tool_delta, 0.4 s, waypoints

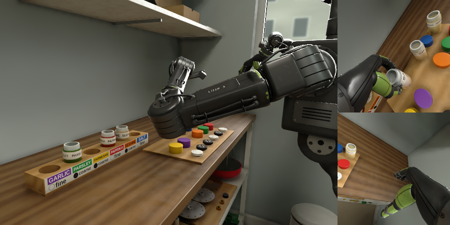R 426 78 1245, 1 100 0, -70 0 71, 96, tips 15 -12 123, 21 106 124, 4 106 125, -13 107 122, -28 104 102. L 10 211 937, 0 100 0, 52 0 -85, 43, tips 15 -16 124, 24 -74 125, 6 -73 125, -9 -40 59, -21 -40 54. Base. Camera 333, 0 21 98, 100 -2 0

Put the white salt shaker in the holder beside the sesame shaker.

R499500500 L418462492500500500485t501474494i499512497m500514496r500499498l500499498
